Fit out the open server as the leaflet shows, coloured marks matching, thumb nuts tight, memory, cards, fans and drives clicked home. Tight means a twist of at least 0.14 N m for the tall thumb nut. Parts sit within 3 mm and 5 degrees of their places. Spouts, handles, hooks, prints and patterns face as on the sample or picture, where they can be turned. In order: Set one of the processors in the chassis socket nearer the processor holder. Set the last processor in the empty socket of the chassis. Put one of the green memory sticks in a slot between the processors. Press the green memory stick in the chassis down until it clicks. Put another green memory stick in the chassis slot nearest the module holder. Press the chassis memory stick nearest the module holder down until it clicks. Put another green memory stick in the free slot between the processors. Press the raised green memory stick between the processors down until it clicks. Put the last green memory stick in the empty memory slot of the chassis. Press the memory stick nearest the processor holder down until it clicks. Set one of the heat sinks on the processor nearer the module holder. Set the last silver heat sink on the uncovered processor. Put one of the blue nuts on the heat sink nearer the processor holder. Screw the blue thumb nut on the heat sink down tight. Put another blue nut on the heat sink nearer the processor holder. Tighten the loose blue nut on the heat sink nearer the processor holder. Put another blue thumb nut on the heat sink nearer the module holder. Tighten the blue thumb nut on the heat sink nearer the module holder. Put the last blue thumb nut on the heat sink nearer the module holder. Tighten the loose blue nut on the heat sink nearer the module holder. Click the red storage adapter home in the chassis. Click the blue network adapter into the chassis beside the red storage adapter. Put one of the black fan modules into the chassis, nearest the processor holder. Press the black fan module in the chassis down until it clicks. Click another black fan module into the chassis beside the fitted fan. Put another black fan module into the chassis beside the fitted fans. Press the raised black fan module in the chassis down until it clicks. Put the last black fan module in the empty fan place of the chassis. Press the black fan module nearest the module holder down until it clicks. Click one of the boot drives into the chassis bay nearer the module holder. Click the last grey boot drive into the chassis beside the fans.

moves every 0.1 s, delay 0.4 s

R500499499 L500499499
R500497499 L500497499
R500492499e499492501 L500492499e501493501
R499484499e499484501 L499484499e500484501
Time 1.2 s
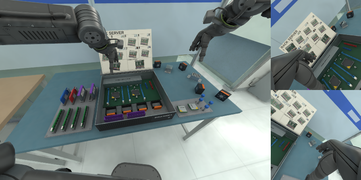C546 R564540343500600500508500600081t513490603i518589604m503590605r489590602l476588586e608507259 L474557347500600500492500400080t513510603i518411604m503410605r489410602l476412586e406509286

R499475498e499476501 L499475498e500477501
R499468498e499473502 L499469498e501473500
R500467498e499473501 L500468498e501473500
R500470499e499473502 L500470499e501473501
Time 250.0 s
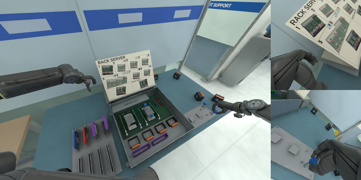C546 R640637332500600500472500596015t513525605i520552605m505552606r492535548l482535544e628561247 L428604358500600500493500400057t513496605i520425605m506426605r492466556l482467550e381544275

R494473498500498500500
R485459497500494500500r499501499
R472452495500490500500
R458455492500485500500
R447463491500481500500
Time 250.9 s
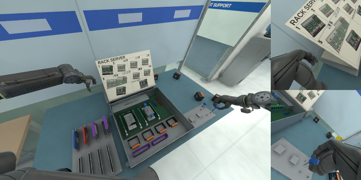C546 R630620330500600500460500592014t513525605i520552605m505552606r491537547l482535543e629556241 L428604358500600500493500400057t513496605i520425605m506426605r492466556l482467550e381544275

R434498489500476501500e499499513
R434499489500476501500e499499516
R434500489500476501500e497499521
R434500489500476501500
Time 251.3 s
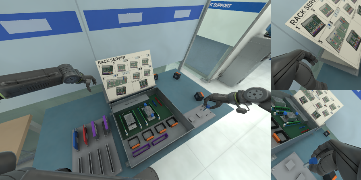C546 R609615327501600501437500578014t513525605i520552605m505552606r491537547l482535543e630555238 L428604359500600500493500400057t513496605i520425605m506426605r492466556l482467550e382544275

R435500489500476501500
R435499489500476500500
R435500489500476500500
R435499489500476501500
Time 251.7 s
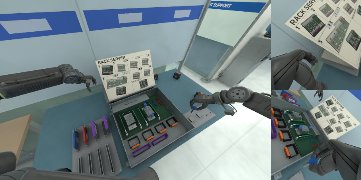C546 R587615324500600501418500557014t513525605i520552605m505552606r491537547l482535543e629554242 L428604359500600500493500400057t513496605i520425605m506426605r492466556l482467550e382544275

R436500489500477501500e483501543
R436499489500477501500
R437499489500477501500
R436499489500476501500
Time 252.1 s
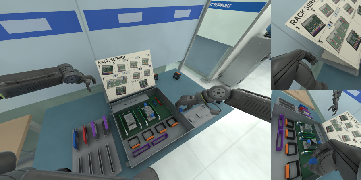C546 R565615321501600501405500532014t513525605i520552605m505552606r491537547l482535543e627555252 L428604358500600500493500400057t513496605i520425605m506426605r492466556l482467550e382544275

R436500489500476501500
R436501489501477501500e462503548
R437503489501477501500
R437506489501477500500
